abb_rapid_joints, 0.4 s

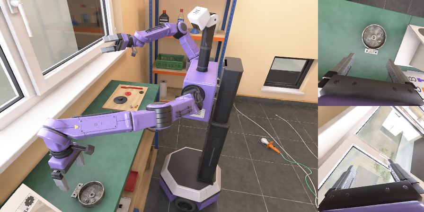R joints 144 10 64 87 30 14 -28, 559 176 1250, 64 77 -2, -53 46 71, 94. L joints 148 66 17 46 -28 -113 10, 423 715 942, 0 0 -100, -11 99 0, 94. Torso joints 620. Base. Camera 19 1017 1528, 22 -79 -57, -96 -28 2
T_ROB_R: MoveAbsJ [144.2,9.9,63.9,87.4,30.1,14.3,-27.6], vmax, fine, tool0;
T_ROB_R: g_MoveTo 94.0;
T_ROB_L: MoveAbsJ [148.0,66.4,17.4,46.1,-27.5,-112.5,9.7], vmax, fine, tool0;
T_ROB_L: g_MoveTo 94.0;
Set_torso [619.9];
Set_base [0.0,0.0,0.0];

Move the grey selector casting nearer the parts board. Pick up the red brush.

T_ROB_R: MoveAbsJ [142.5,16.5,54.8,91.2,12.4,-26.6,6.6], vmax, fine, tool0;
T_ROB_L: MoveAbsJ [148.0,66.5,17.3,46.1,-27.6,-112.5,9.7], vmax, fine, tool0;
